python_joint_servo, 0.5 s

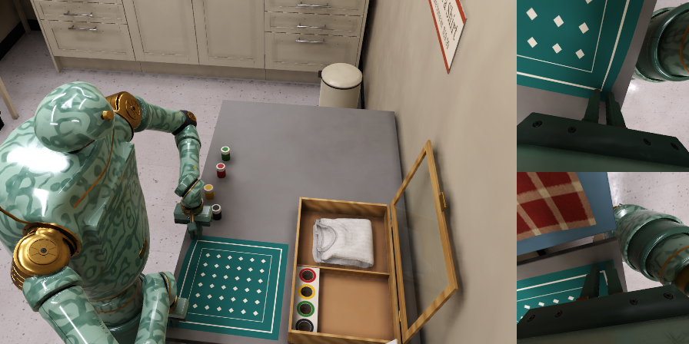R joints 70 42 -113 132 72 -85 36, 247 -138 14, -2 8 -100, -100 2 2, 14. L joints 30 48 -70 134 74 -108 20, 251 160 14, 0 -9 -100, -100 1 0, 12. Torso joints 351. Base. Camera 579 -725 1261, -10 69 -72, 99 13 -1
right.servo_j([1.222, 0.727, -1.975, 2.309, 1.249, -1.481, 0.624])
right.gripper.move(0.014)
left.servo_j([0.531, 0.831, -1.220, 2.331, 1.287, -1.885, 0.352])
left.gripper.move(0.012)
torso.move(0.351)
base.move(0.000, 0.000, 0.000)

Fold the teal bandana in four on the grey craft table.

right.servo_j([1.224, 0.725, -1.970, 2.289, 1.257, -1.470, 0.611])
right.gripper.move(0.006)
left.servo_j([0.541, 0.824, -1.215, 2.309, 1.296, -1.878, 0.334])
left.gripper.move(0.005)
